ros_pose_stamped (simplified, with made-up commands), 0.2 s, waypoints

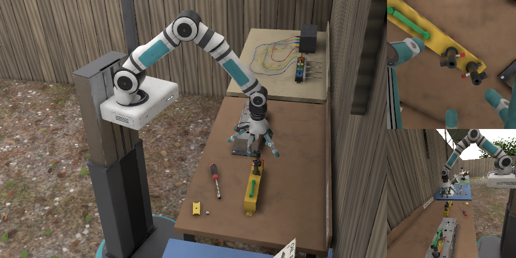R 579 182 220, -1 -1 -100, 0 100 -1, 103, tips 0 -65 147, 113 -37 129, 33 46 147, -33 46 147, -113 -37 129. Base. Camera 1183 -1249 1346, -45 70 -55, 85 52 -5
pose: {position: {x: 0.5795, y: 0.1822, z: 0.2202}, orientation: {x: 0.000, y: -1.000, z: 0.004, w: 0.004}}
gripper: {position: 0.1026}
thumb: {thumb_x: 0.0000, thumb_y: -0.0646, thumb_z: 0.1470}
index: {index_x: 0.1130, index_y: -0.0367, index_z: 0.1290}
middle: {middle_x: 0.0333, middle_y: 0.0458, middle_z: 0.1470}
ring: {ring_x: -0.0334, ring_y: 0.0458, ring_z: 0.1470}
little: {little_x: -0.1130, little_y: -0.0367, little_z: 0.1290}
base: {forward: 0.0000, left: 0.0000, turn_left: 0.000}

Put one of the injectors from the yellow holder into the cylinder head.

pose: {position: {x: 0.5810, y: 0.1863, z: 0.1930}, orientation: {x: 0.000, y: -1.000, z: 0.001, w: 0.001}}
gripper: {position: 0.0844}
thumb: {thumb_x: 0.0000, thumb_y: -0.0556, thumb_z: 0.1470}
index: {index_x: 0.1133, index_y: -0.0367, index_z: 0.1287}
middle: {middle_x: 0.0264, middle_y: 0.0368, middle_z: 0.1470}
ring: {ring_x: -0.0264, ring_y: 0.0368, ring_z: 0.1470}
little: {little_x: -0.1133, little_y: -0.0367, little_z: 0.1287}
base: {forward: 0.0000, left: -0.0002, turn_left: 0.000}
